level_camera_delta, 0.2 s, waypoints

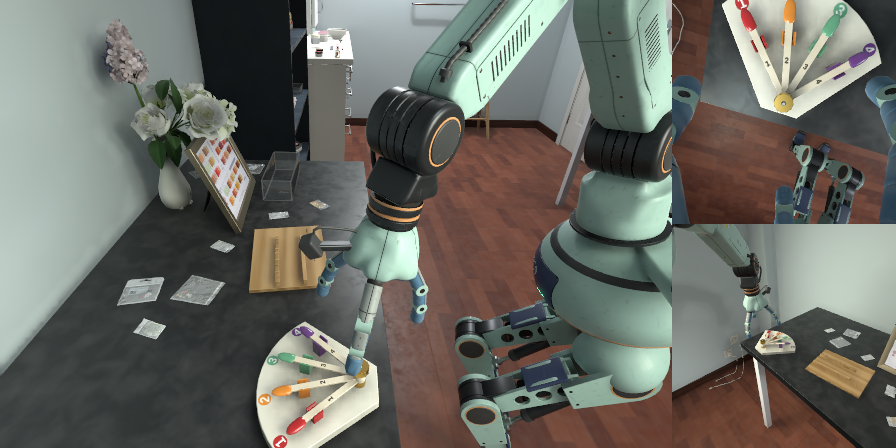R 42 374 365, -15 99 -6, 23 10 97, 140, tips 0 -78 147, 67 39 147, -67 39 147. Base. Camera 1256, 1 53 85, 100 -1 0

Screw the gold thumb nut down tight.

R502473501497487511502t500496499i504501499m497502500 B500500500
